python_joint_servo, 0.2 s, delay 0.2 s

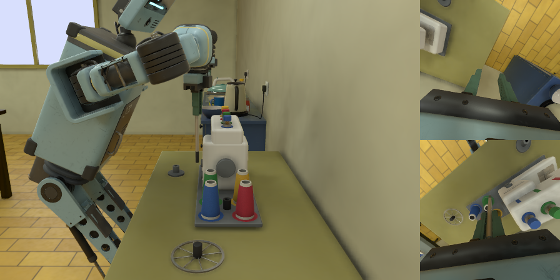R joints 135 46 -88 128 -69 94 -77, 363 -171 316, 0 1 -100, 35 94 0, 11. L joints 129 76 -77 115 -76 111 -126, 395 401 347, 0 0 -100, -22 98 0, 38. Torso joints 414. Base. Camera 395 -1240 517, 1 96 -27, 100 -1 0
right.servo_j([2.353, 0.808, -1.530, 2.237, -1.211, 1.642, -1.339])
right.gripper.move(0.011)
left.servo_j([2.246, 1.331, -1.350, 2.007, -1.323, 1.943, -2.193])
left.gripper.move(0.038)
torso.move(0.414)
base.move(0.000, 0.000, 0.000)

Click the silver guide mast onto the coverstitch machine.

right.servo_j([2.331, 0.929, -1.536, 2.037, -1.284, 1.735, -1.814])
right.gripper.move(0.000)
left.servo_j([2.251, 1.329, -1.347, 2.005, -1.320, 1.948, -2.192])
torso.move(0.413)
